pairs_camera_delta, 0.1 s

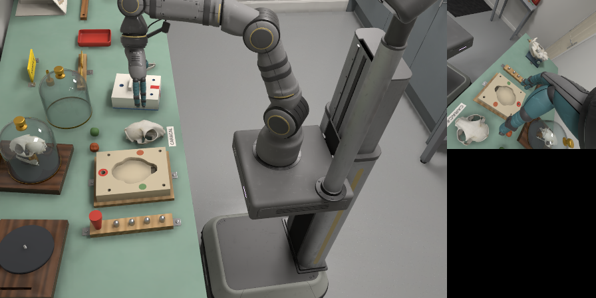R -212 -158 1189, -8 52 85, 3 86 -52, 81, tips 13 -10 103, 20 89 104, 5 90 105. Base. Camera 1079, 8 -65 -75

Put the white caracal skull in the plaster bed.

position x=-31 y=+17 z=+74 rotation rx=-6.3 ry=-0.2 rz=-4.5 | base forward=+0 left=+0 turn_left=+0.0
